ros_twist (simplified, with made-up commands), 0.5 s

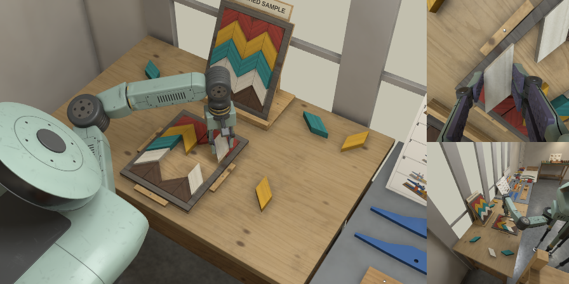R 700 -10 937, 1 0 -100, -71 70 -1, 41. Base. Camera -202 -659 2177, 54 40 -74, 57 -82 -3

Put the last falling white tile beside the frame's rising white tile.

twist: {linear: {x: -0.187, y: 0.188, z: -0.015}, angular: {x: 0.00, y: 0.00, z: -0.02}}
gripper: {position: 0.036}
cmd_vel: {linear: {x: 0.000, y: 0.000}, angular: {z: 0.000}}
